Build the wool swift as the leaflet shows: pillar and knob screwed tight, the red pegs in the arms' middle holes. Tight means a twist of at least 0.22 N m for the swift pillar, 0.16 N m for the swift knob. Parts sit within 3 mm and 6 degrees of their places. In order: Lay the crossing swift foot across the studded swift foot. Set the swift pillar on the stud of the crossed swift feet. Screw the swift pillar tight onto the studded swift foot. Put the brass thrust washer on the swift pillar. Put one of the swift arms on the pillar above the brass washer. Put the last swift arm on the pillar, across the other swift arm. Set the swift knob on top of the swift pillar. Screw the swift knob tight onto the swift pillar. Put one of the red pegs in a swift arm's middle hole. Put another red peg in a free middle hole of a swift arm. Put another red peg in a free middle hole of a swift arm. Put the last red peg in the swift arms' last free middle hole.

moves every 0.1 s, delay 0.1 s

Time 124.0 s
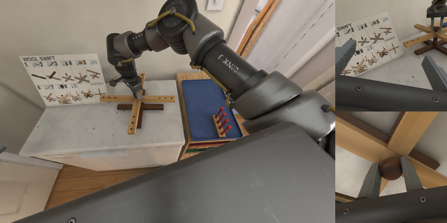C557 R454627361500600501441499580033e507532338 L356584284536508593584541464110e370602174 E481557

R501500500500555501500
R501500500500556501500
R501500500500556500500e501510502
R501500499500556500500e499506500
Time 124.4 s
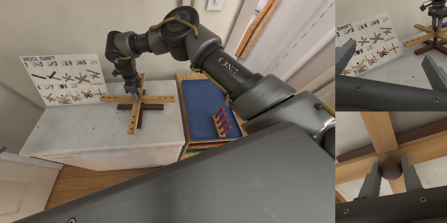C557 R454627361500600501519499598033e508538339 L356584284536508593584541464110e370602174 E481557

R501500499500555500500e501502501
R501500499500555500500e500500500
R501500499500555500500e500499500
R500500499500555501500e500501500
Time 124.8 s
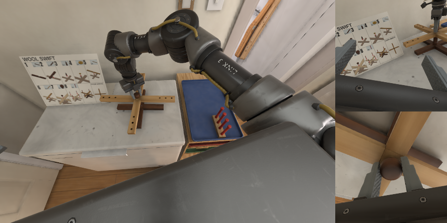C557 R454627361500600501585499552033e508539339 L356584284536508593584541464110e370602174 E481557

R500500499500556501500e500500500
R500500499500556501500e499499499
R500500499500555501500e499499499
R500500499500555501500e500501500
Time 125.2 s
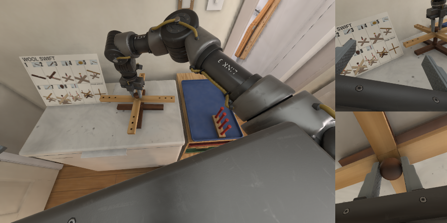C557 R454627361500600501596500472033e508539339 L356584284536508593584541464110e370602174 E481557

R500500499499555501500e500501500
R500500499500556501500e502499501
R500500499500556501500e502499501
R500500499500556501500e500501500
